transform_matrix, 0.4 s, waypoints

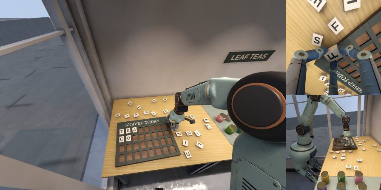R 441 51 77, 1 0 -100, -54 84 -1, 31, tips 0 -24 146, 20 12 146, -20 12 146. Base. Camera 62 220 671, 74 9 -66, 12 -99 0
matrix: -0.841 -0.541 0.010 0.441 -0.541 0.841 -0.002 0.051 -0.007 -0.007 -1.000 0.077; gripper: 0.031; thumb: 0.000 -0.024 0.146; index: 0.020 0.012 0.146; middle: -0.020 0.012 0.146
base: 0.000 0.000 0.000

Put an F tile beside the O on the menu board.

matrix: -0.774 -0.633 0.022 0.390 -0.632 0.774 0.029 0.182 -0.035 0.009 -0.999 0.076; gripper: 0.017; thumb: 0.000 -0.017 0.144; index: 0.012 0.007 0.142; middle: -0.011 0.006 0.142
